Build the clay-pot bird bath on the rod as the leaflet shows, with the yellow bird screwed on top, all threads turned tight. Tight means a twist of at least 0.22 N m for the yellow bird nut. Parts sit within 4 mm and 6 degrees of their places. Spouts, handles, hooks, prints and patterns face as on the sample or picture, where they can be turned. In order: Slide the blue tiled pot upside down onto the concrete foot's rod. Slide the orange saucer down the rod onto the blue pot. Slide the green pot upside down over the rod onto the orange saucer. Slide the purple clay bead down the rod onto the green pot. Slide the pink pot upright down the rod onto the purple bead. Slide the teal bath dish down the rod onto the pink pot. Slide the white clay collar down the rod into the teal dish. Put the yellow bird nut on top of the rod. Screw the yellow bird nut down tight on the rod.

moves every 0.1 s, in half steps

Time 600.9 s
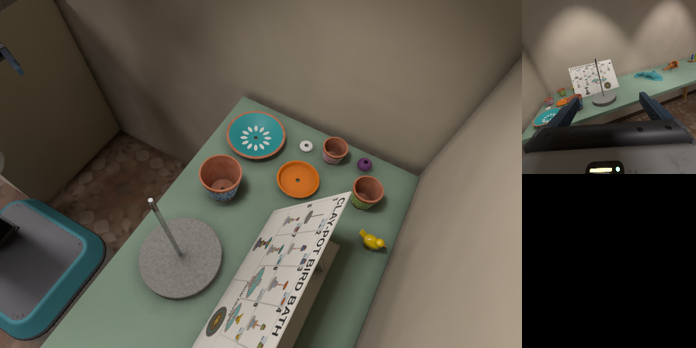C560 R360643383570507429429509430110e303558383

hold
R508504499500498500500
R522512497
R546526492500494500500
R573540490499490502500
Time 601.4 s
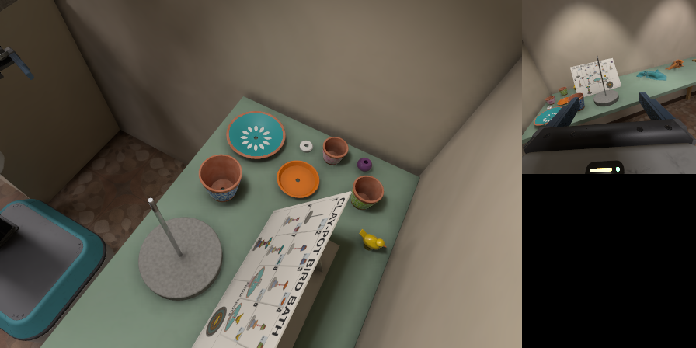C560 R366646382572507431431509428110e305559384

R591550486499488502500
R599554484499488502500
R601556486499488502500
R602556484498486503500
R602558484498486503500
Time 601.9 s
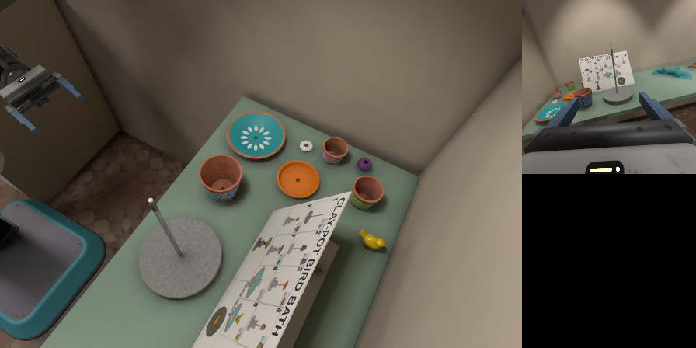C560 R391659378579507439438506422110e323568389

R600558483499486502500
R601558486499486502500
R601556486499486502500
R601556486499486502500
R601556486499486502500
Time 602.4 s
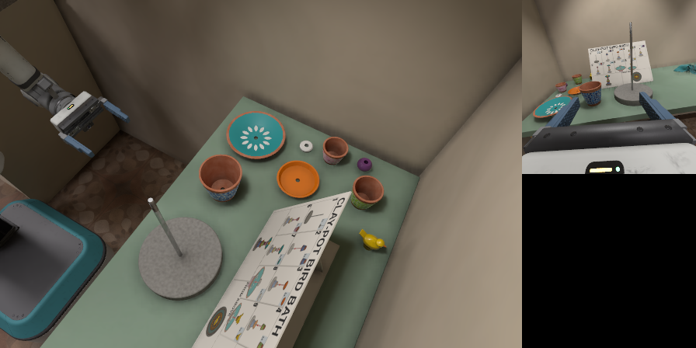C560 R417674374585507447447505415110e344580388

R601556486499486502500
R601556486499488502500
R601556486497488500500
R602556487497486500500
R601556486499486502500
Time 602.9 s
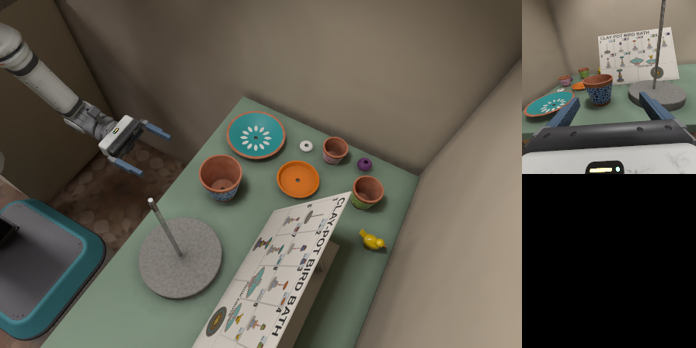C560 R442688370590506456456502410110e361595382

R601556486499486502500
R594552488497486500500
R586548489497488500500
R566536492499490502500
R544522495
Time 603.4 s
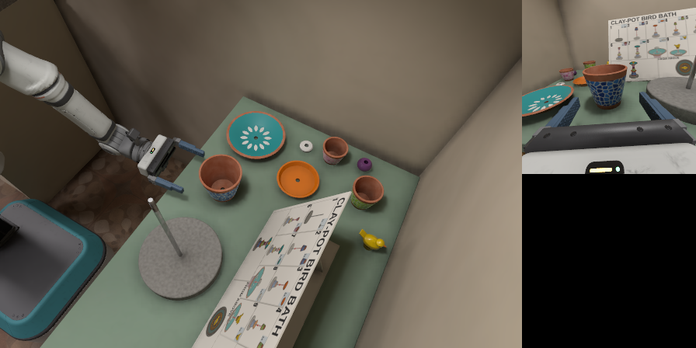C560 R462699367593507464464500407110e373610375

R524510498500496500500
R513504500
hold
hold
R499500502
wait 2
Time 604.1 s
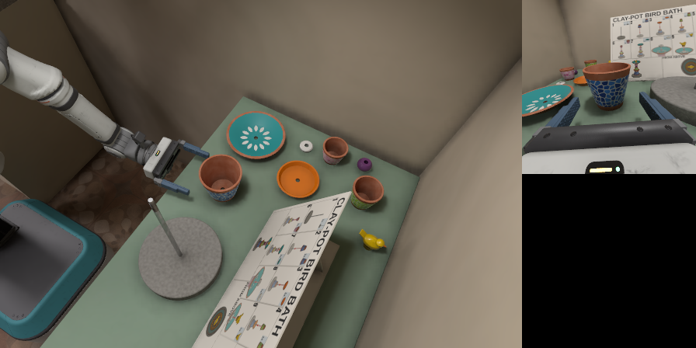C560 R465700367594507466466500406110e374612374

hold
R514500495
R530500493498500499500
R548500486
R557502480
R562502477
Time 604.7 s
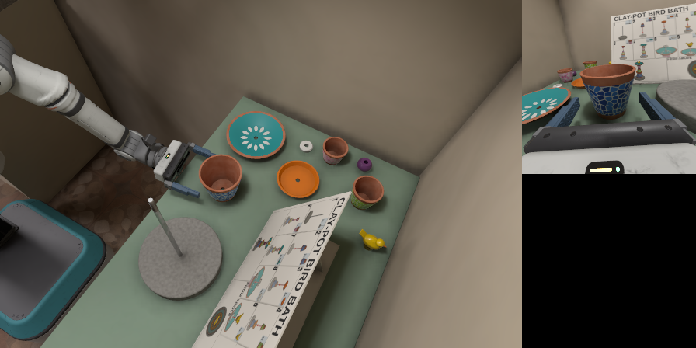C560 R472700365594506466465500406110e377616371

R558504479
R545502484
R528502489
R516500495
R508500496
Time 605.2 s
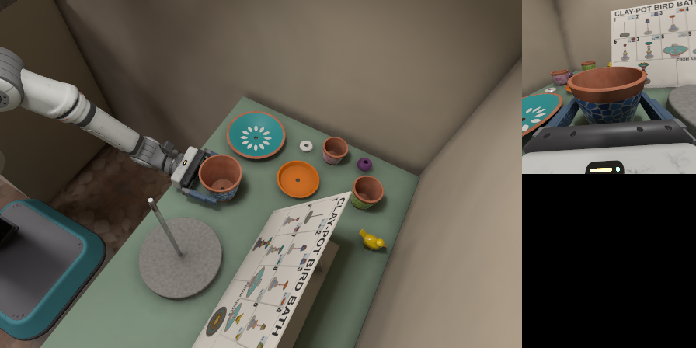C560 R484701360594506466465500406110e379621367

R503500500
hold
R499500502500500500472
hold
hold
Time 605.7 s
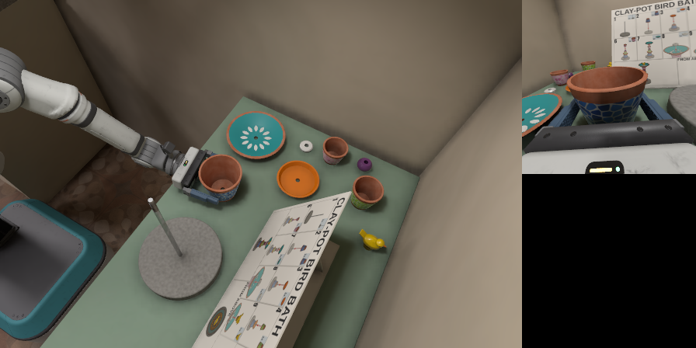C560 R484701360594506466466500406100e380621367

R500498500
hold
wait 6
R500496500
hold
hold
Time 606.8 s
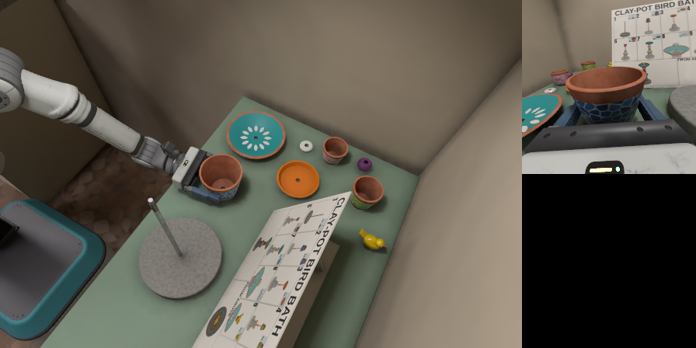C560 R484701360594506466466500406092e379621367

hold
R500482500
R498462499501500498500
R499432494509502494500
R497416488520504490500
R496412479536510482500
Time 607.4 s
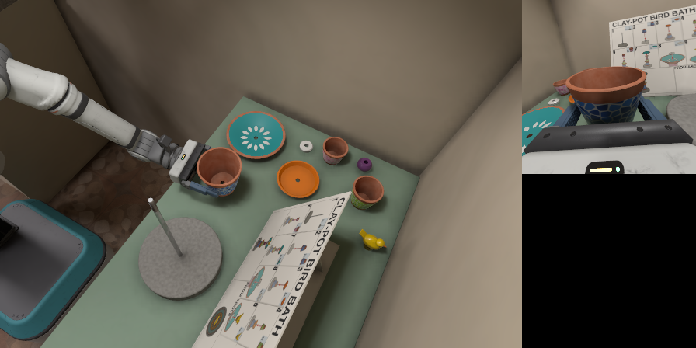C560 R484690359593505465465507407092e377612366

R492422471551514476500
R491428468558516469500
R491430466560516467500
R491428466558516466500
R491430466559514464500
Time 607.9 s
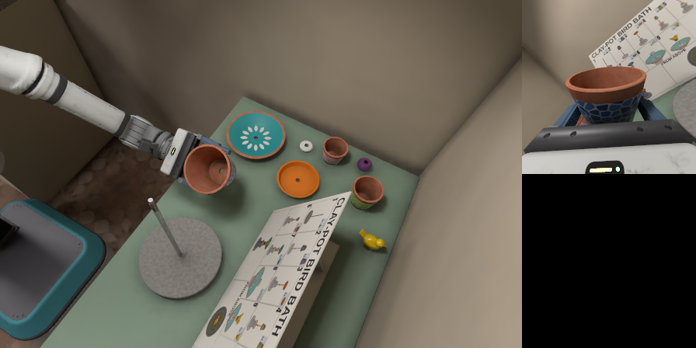C560 R482672351589501455463557427092e372600363

R489430464558514463500
R489428464556514462500
R489428464554512461500
R490430467556512459500
R490430467554512458500
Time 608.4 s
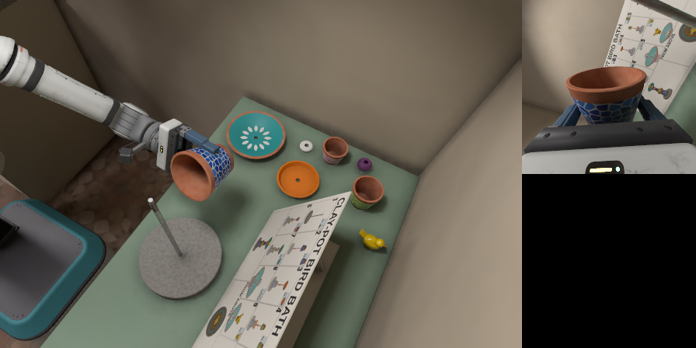C560 R479656343584497447480591464092e367591360

R488428469554512458500
R487428468552510457500
R485428466552508454500
R485430466550508453500
R485432466550510453500
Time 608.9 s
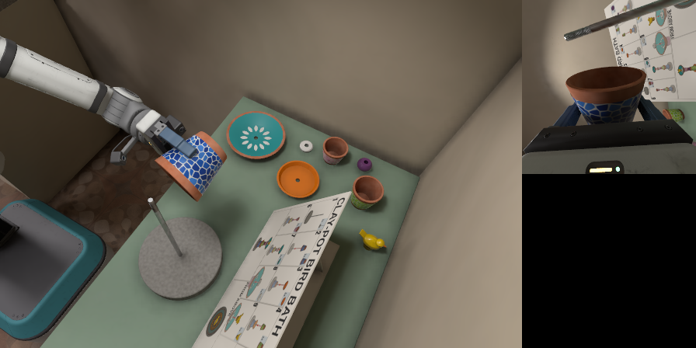C560 R476637334577493437520597515092e361582357

R484432465550510453500
R484434465549508452500
R480438463547508450500
R477442460546510449500
R474446458546510449500
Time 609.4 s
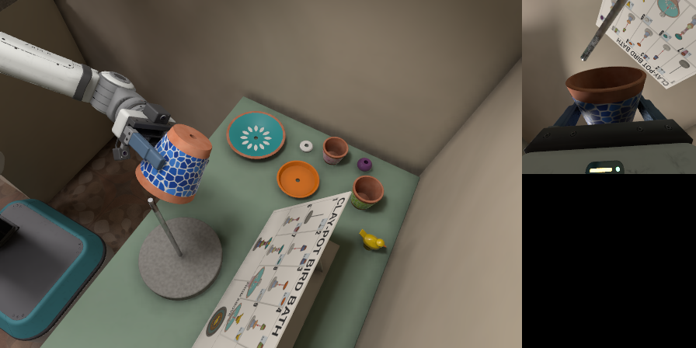C560 R471621325569491428559566547092e355576354

R470452453544510448500
R467458450544510448500
R464466451542510447500
R463486452538510453500
R467512458530510460500
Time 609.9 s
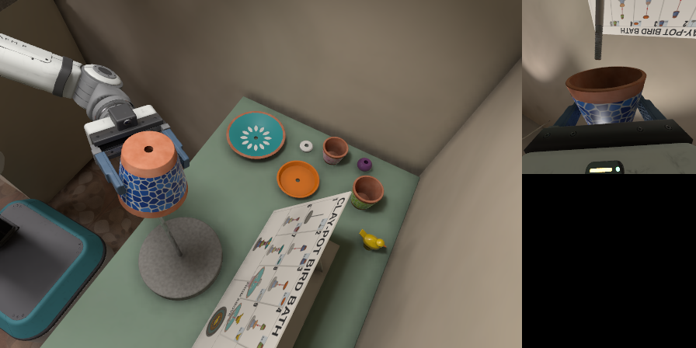C560 R463613313558491419581513557092e350571350

R479546474518506476500
R492570491
R500584500
R500580500
R500560500
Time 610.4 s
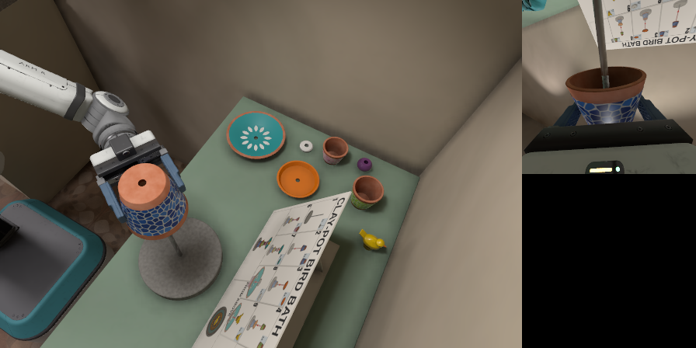C560 R461629310555492417583500555092e356576350

R497538500
R499518502
R499510502
R500502500
hold
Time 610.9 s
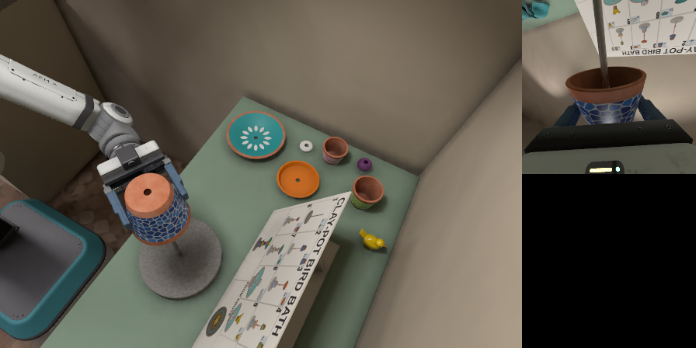C560 R460635310555492417583500555092e359579350

hold
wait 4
R499510502
R497520500503500500500
R497524500
R498522499
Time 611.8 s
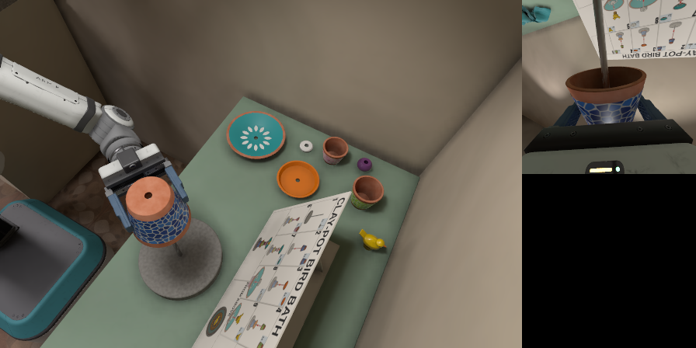C560 R460638310555493417583499555092e360580350

R500526500
R500534500
R500554500505500504500
R500576500510500507500
R501592498516500512500
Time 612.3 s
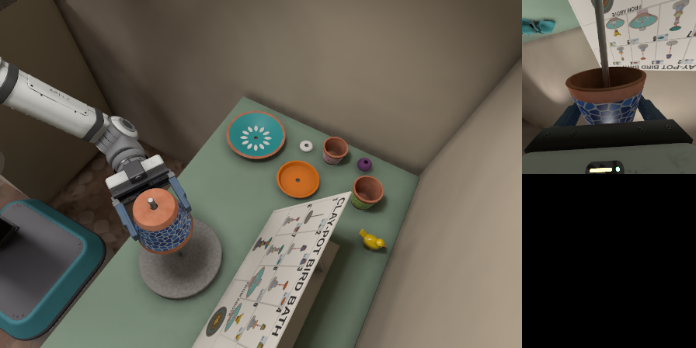C560 R460650310555497417583500555092e364586351

R501598498519500514500
R500598497520500513500
R498600499520500513500
R498600499520500513500
R500598497518500513500
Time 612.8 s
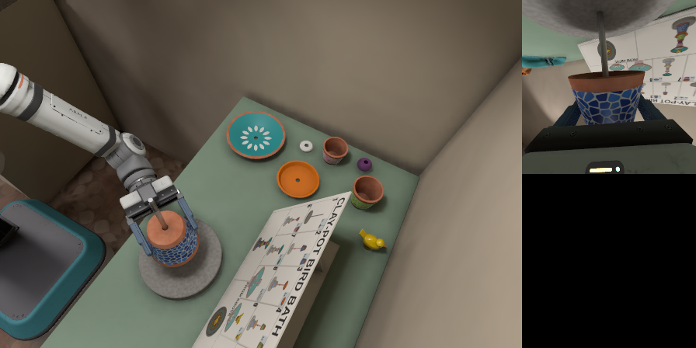C560 R461675310555517418583500555092e370594351

R500590497511500508500
R501578498508500503500
R499554502
R499532502
R499516502
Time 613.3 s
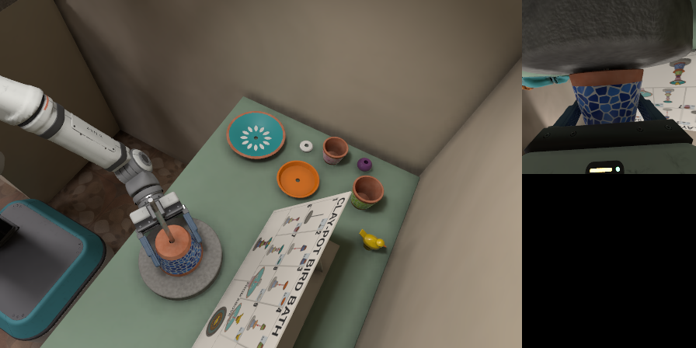C560 R461693309554524419583499555092e376604351

R500510500500500500518
hold
hold
R500502500500498500500
hold
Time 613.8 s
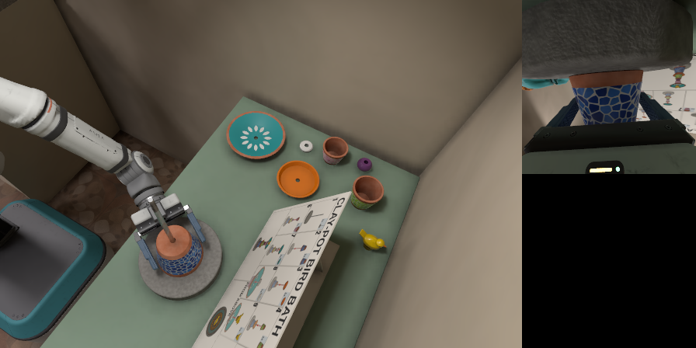C560 R461694309554524419583500556110e376605351

hold
hold
hold
R492496511
R480492527
R464484551
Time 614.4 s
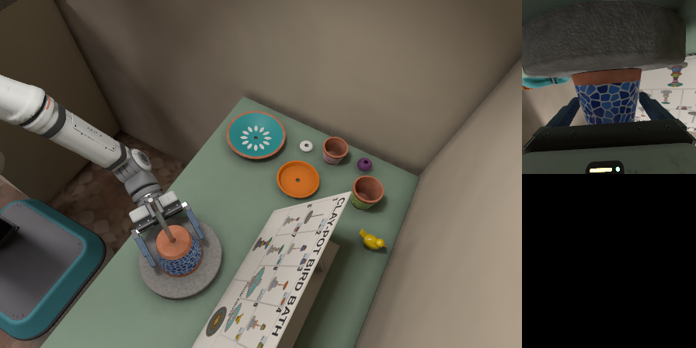C560 R459693312554524419583500556110e375603352

R452476567
R436466565
R424456551
R413446530
R408440516
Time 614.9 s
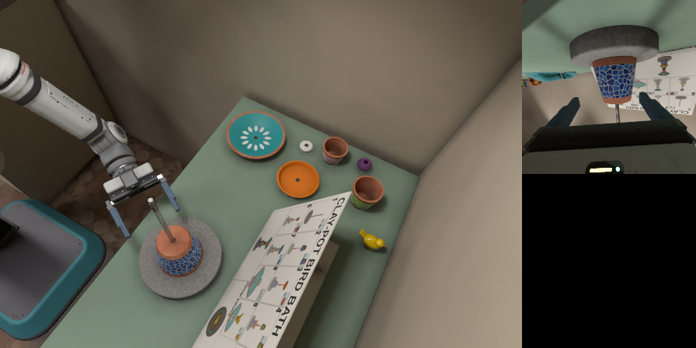C560 R445686325555524420583500556110e366591361

R403438510
R402438507500502500500
R402436507
R404438508
R403438510
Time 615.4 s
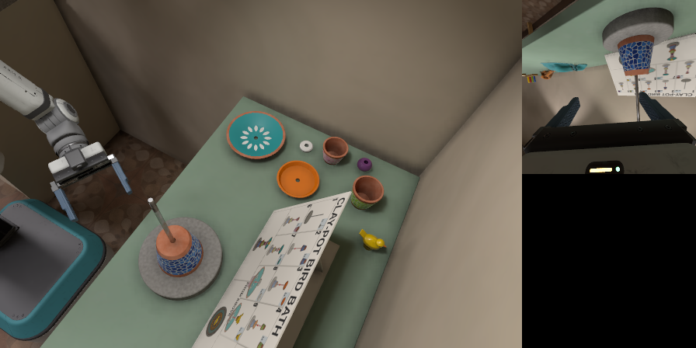C560 R419669328555524420583500556110e349572362

R404438508
R411442506
R424450505
R446466505
R466478502
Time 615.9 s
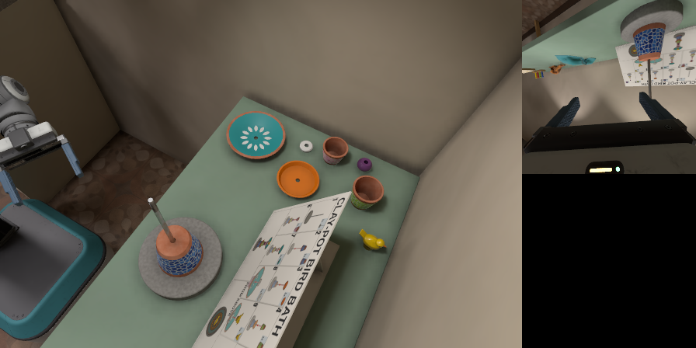C560 R398657330554524420583500556110e330559361

R484488501
R492494501
hold
hold
hold
hold
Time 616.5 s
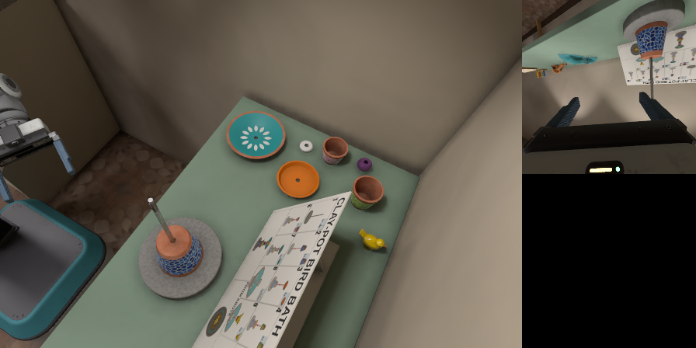C560 R396655330554524419583500556110e327558360

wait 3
B501500502
B506500508
B513500517
B520501530
R503502500 B526501543
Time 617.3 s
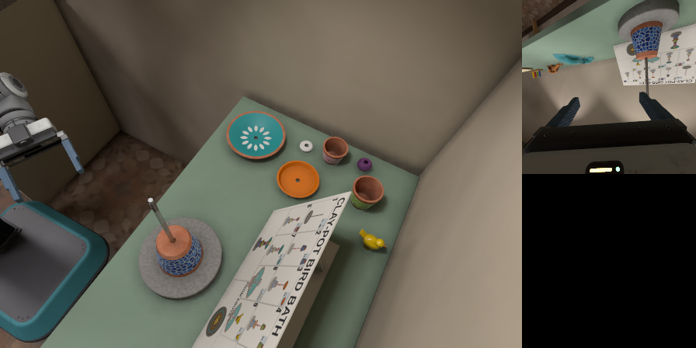C560 R402655332557524421581500558110e331558360

B533502555
B540503565
R503502502 B545503574
B550504583
B553506592
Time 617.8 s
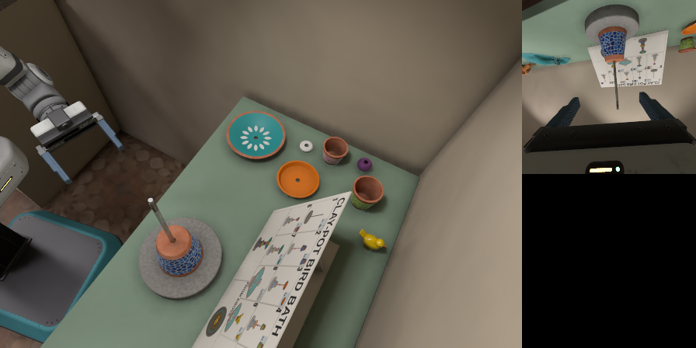C560 R422655346570524432570500572110e346558361

B557507596
B559508601
R497498500 B562511603
B561511601
B557509594
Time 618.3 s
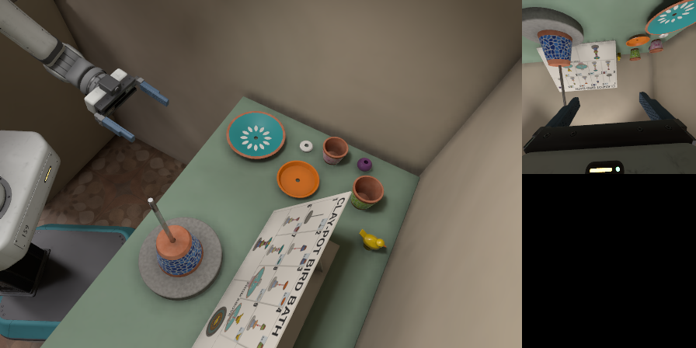C560 R443655378587524456545500589110e367558369

B558513585
B555515575
B550511567
B548514559
B545516549
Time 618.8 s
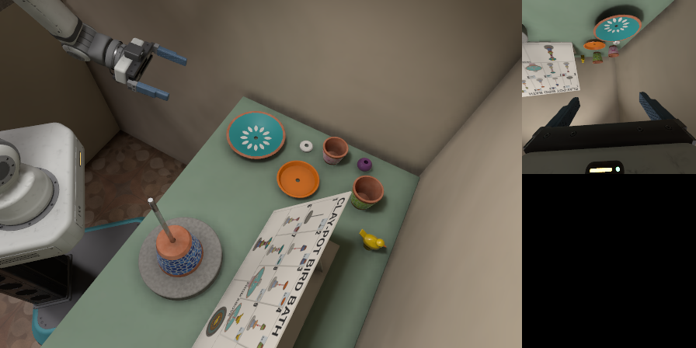C560 R455655409595524480521500598110e383558382

R504504505 B539514545
B534515538
B528517528
R500502503 B520516521
B513517509
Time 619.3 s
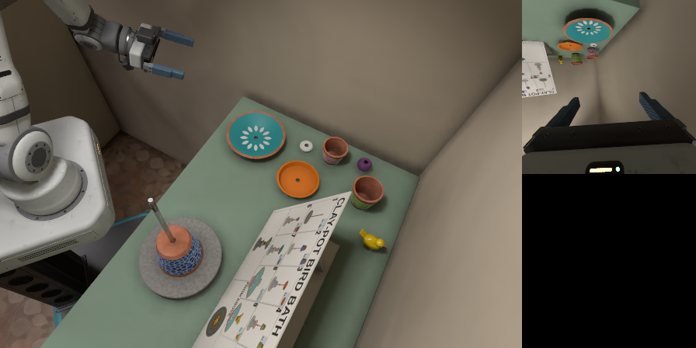C560 R458655425597524492508500600110e391558389

hold
R502500501
R500498497
hold
hold
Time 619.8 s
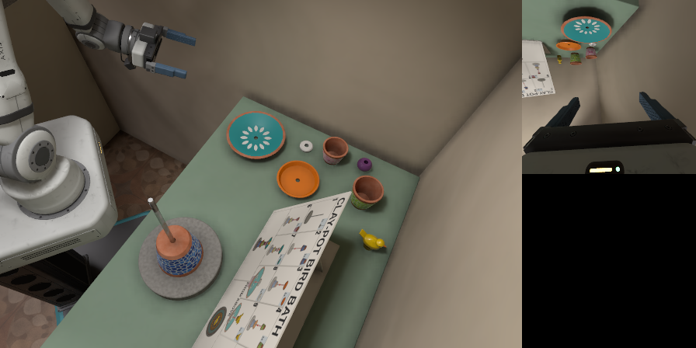C560 R459655425597524492508500600110e393558390

hold
hold
hold
B500500500
R500508500e500508500
R500522500e500522500
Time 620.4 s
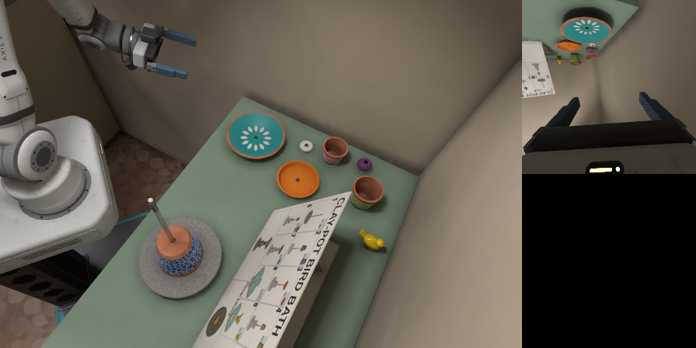C560 R459656425597524492508500600110e393559390

R500538500e500538500
R500548500e502548504
R500556500e503552510
R500552500e502548507
R500546500e500546503
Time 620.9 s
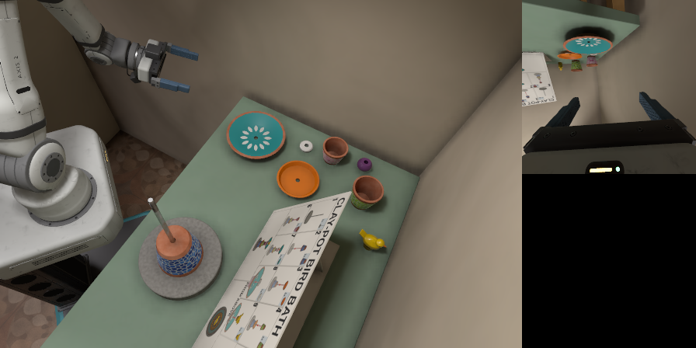C560 R459669425597524492508500600110e393570392

R500542500e500544497
R500544500e498546499
R500546500e500546500
R500546500e500544500
R500544500e500544497
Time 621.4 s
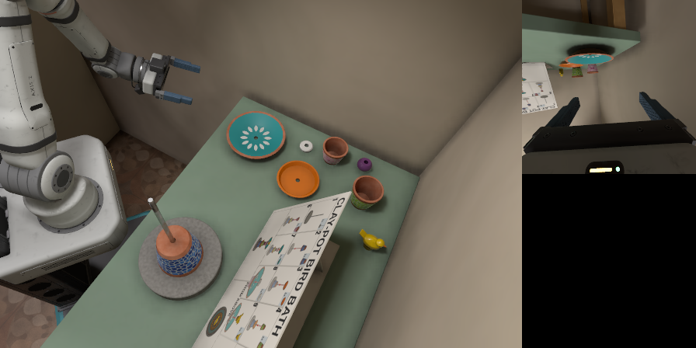C560 R459679425597524492508500600110e393581392

R500542500e498544496
R500536500e497540490
R500522500e497528488
hold
hold
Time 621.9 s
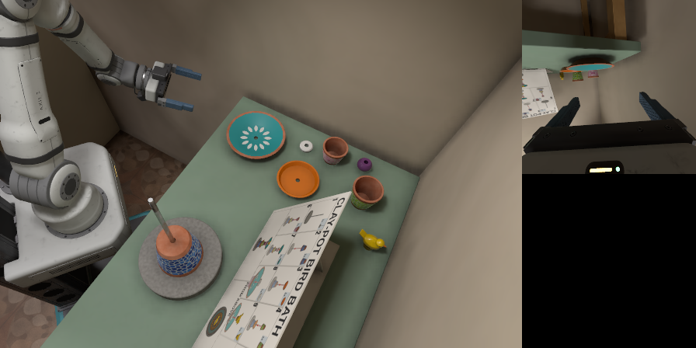C560 R459686425597524492508500600110e393590390

R500502500
hold
hold
R508498493495502504460
R518498483487502510460
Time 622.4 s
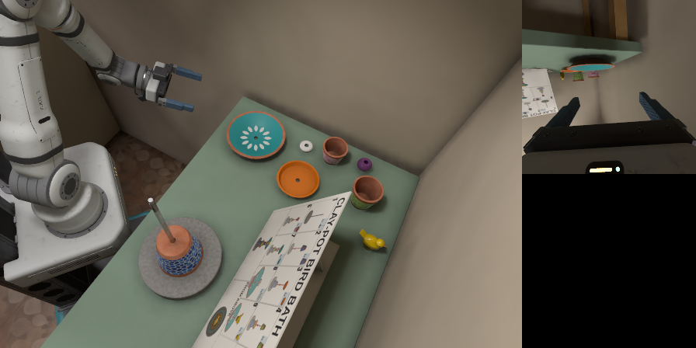C560 R460686424596525491509502600107e393589390

R536496469474500521460
R551496456463494530460
R566494445452490537460
R574494435449486542460
R579496432448482543460
